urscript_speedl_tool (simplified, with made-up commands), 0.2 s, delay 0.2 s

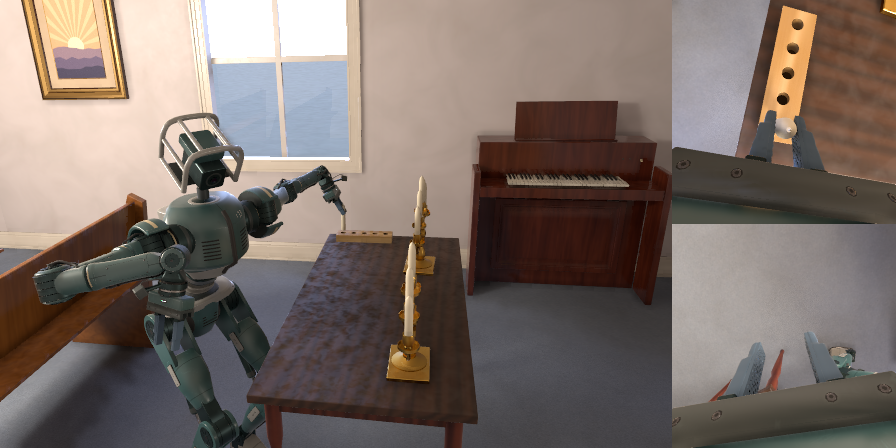R -434 698 1111, -16 95 -26, -87 -1 49, 47. L 10 790 2343, 49 87 -9, -18 0 -98, 19. Base. Camera 930, -1 34 94, 100 3 0

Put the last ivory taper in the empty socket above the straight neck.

right: speedl(in_tool([0.000, 0.000, 0.000, 0.00, 0.00, 0.00]), a=5)
right: rq_move(146)
left: speedl(in_tool([0.105, 0.176, -0.047, -0.06, 0.01, 0.09]), a=5)
left: rq_move(255)
set_base([0.000, 0.000, 0.00])
